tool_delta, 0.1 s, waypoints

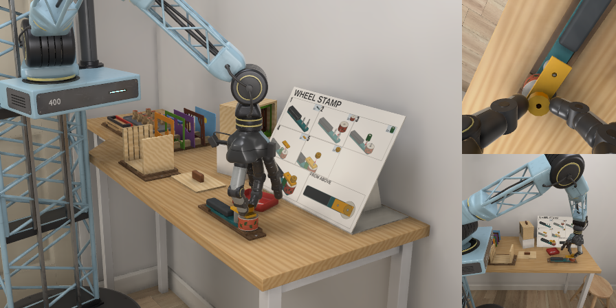R 40 533 1324, 0 100 -1, 50 1 87, 22, tips 0 -24 176, 30 96 176, 0 22 178, -30 98 175. Base. Camera 609, 0 30 95, 100 0 0

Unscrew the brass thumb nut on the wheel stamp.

R501502496499500538503t500499500i500501500m500502500r500500500 B501500500
